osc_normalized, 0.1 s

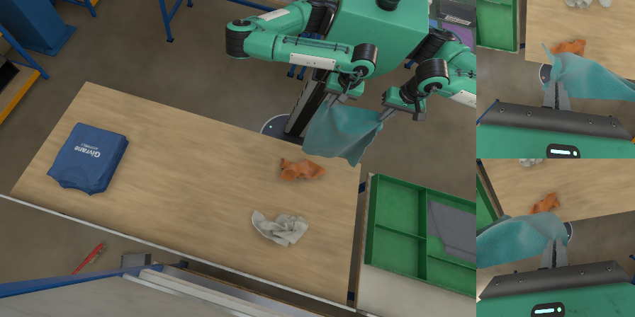R 448 -93 1412, -1 0 -100, 0 -100 0, 4. L 443 99 1418, 0 0 -100, 0 -100 0, 3. Base. Camera 1046 -322 2123, -38 -4 -93, -28 96 8

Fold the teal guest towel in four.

[-0.001, -0.003, 0.000, 0.000, 0.000, 0.000, 0.90, 0.000, 0.000, 0.000, 0.000, 0.000, 0.000, 1.00, 0.000, 0.000, 0.000]
